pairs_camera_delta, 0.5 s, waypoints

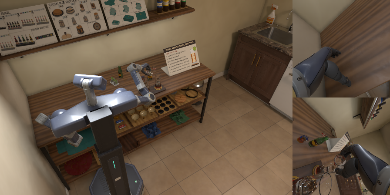R 19 -240 1929, 59 52 62, 26 -85 46, 35, tips 15 21 124, 23 71 125, 6 70 125, -10 42 56, -22 41 51. L -770 230 1673, 6 73 68, 45 59 -67, 96, tips 15 12 123, 21 -106 124, 4 -106 125, -13 -107 122, -28 -104 102. Base. Camera 1328, -3 -74 -67

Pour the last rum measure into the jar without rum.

R: position x=-53 y=+0 z=+56 rotation rx=+8.1 ry=-5.0 rz=+18.1 grip=-15 thumb thumb_x=+2 thumb_y=+24 thumb_z=-6 index index_x=-1 index_y=-12 index_z=-3 middle middle_x=+0 middle_y=-12 middle_z=-4 ring ring_x=+0 ring_y=+0 ring_z=+0 little little_x=+0 little_y=+0 little_z=+0 | L: position x=+0 y=+0 z=+0 | base forward=+0 left=+0 turn_left=+0.0
